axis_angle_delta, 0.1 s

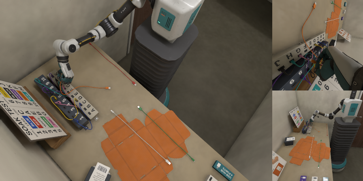R 586 -322 952, 73 -13 -67, -9 96 -28, 0, tips 17 38 106, 19 52 108, 7 45 65, -10 42 58, -22 41 53. Base. Camera 787 256 2041, -38 -17 -91, -61 79 11

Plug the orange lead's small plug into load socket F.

position: -0.4 2.7 -1.5; rotation: 0.42 -0.83 -0.36 11.0; thumb: 0.1 0.7 -0.3; index: 0.1 -0.7 -0.4; middle: 0.0 0.0 -0.2; ring: 0.0 0.1 -0.2; little: 0.0 0.1 -0.1
base: 0.0 0.0 0.0
